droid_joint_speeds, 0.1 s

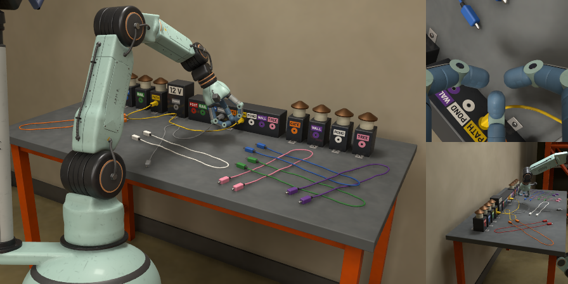R joints 31 10 96 -30 53 -76, 406 -365 70, -9 -54 -84, 43 74 -52, 17, tips 0 -17 133, 14 8 133, -15 8 132. Torso joints 17. Base. Camera -1051 -278 582, 93 -1 -37, -1 -100 2

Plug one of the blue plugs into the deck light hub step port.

[0.43, 0.21, -0.45, 0.87, 0.43, 0.17, 0.88, 0.000, 0.000, 0.000, 0.000, 0.000, 0.000, 0.000, 0.000, 0.000, 0.000, 0.000, 0.000, 0.00]
